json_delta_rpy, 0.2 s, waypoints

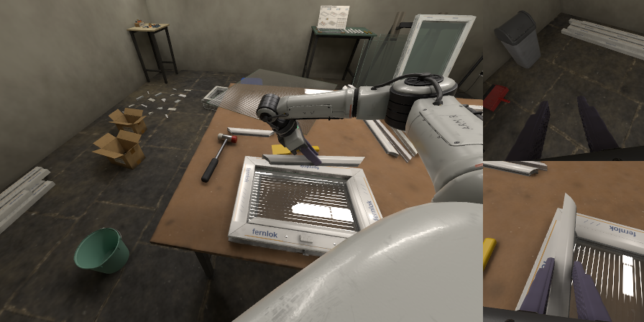R 410 -493 126, -36 -59 -72, -86 51 0, 29. L 370 739 115, 1 71 -70, 100 -1 1, 44. Base. Head -30 45. Camera 141 -41 566, 61 -36 -70, -50 -86 0

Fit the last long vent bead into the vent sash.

{"right": {"position": {"x": 12.2, "y": 19.3, "z": -22.9}, "rotation": {"roll": 0.7, "pitch": -0.9, "yaw": -6.5}, "grip": 0.00}, "left": {"position": {"x": -0.5, "y": 0.0, "z": -0.2}, "rotation": {"roll": -0.1, "pitch": -0.1, "yaw": 0.0}}, "base": {"forward": 0.2, "left": 0.0, "turn_left": 0.0}}
